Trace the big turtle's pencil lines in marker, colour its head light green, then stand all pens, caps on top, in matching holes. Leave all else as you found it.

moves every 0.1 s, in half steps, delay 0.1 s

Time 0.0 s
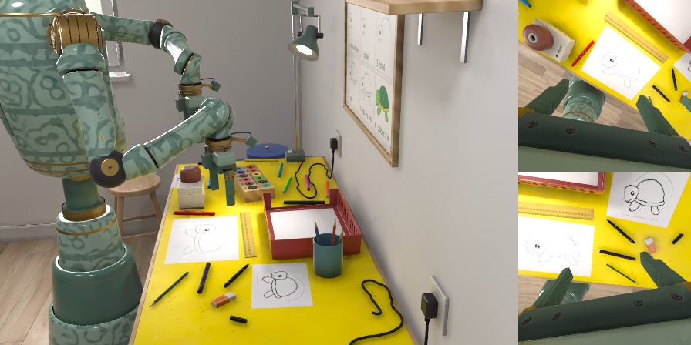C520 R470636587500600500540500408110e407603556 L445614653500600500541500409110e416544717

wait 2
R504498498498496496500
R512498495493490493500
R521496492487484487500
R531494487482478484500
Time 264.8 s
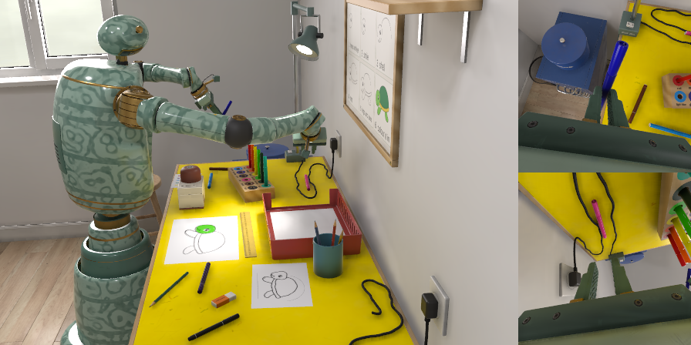C520 R536649718502571571400501501023e478606633 L454642807555581520509518402011e369596842

L530544388510518477500
L526538383503514474500e580560457
L519530381497506472500e575566450
L515524380491500469500e569580434
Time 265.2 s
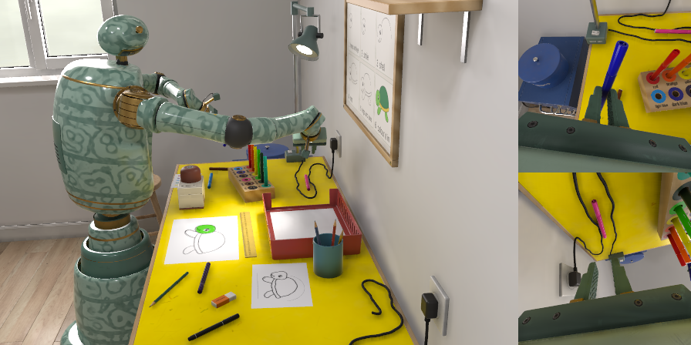C520 R536649718502571571400501501023e478606633 L462652782570569519500526404011e388608834

L509516378484492465500e560594419
L507510381480484466500e550604402
L515508394476474466500e538606387
L525508417475468471500e524590389
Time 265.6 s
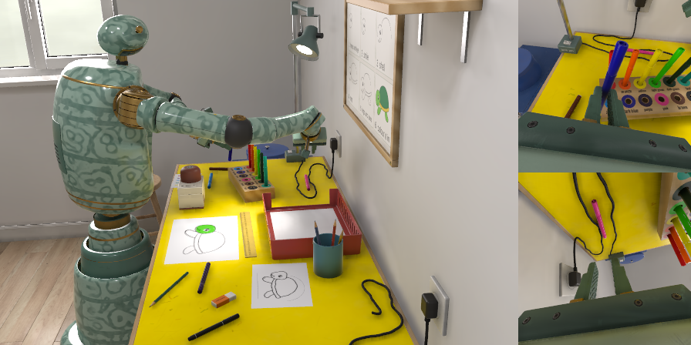C520 R536649718502571571400501501023e478605633 L465656756584552517511515402011e402629816

L536512458484478482500e517540432
L540514494493492493500e516496480
L525510509e511484505
L509504507500500502500
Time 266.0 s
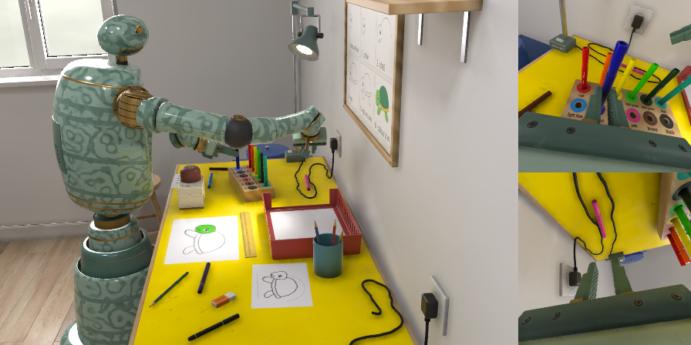C520 R536649717502570571400501501023e478605633 L472659744587542526528500404011e406639800

hold
hold
L498510500
L500522500
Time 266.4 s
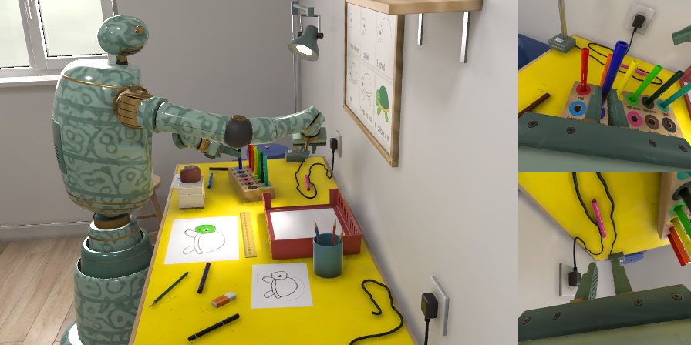C520 R536649717502571571400501501023e478606633 L473659745587542526528500404011e407638801

L500522500
L498516500
hold
hold
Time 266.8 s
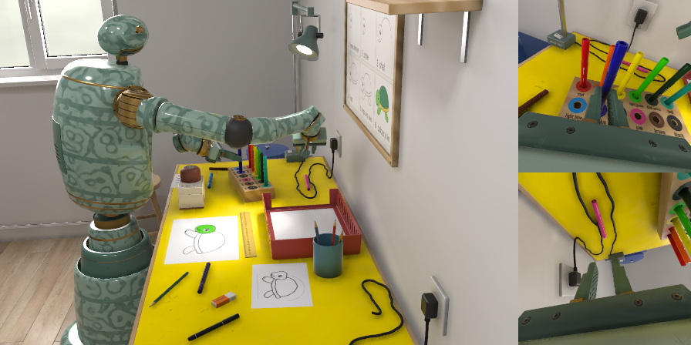C520 R536649718502571571400501501023e478606633 L473664745587543526528500404011e406639801

hold
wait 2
L500498502
hold
hold
